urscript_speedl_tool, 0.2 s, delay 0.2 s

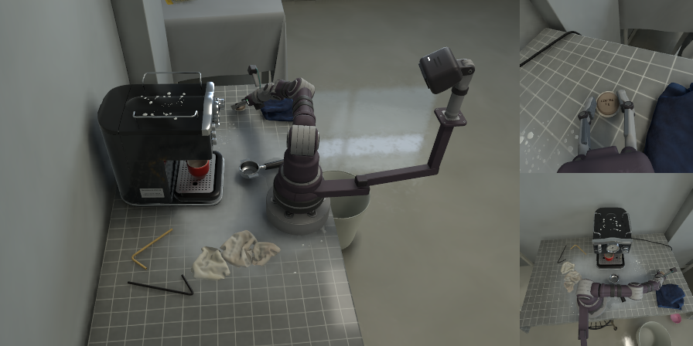R -68 970 1292, -54 64 55, 71 0 70, 36. Camera 1001, 0 71 71, 100 0 0

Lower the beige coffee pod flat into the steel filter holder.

speedl(in_tool([-0.065, -0.136, -0.139, 0.53, 0.01, -0.46]), a=5)
rq_move(177)
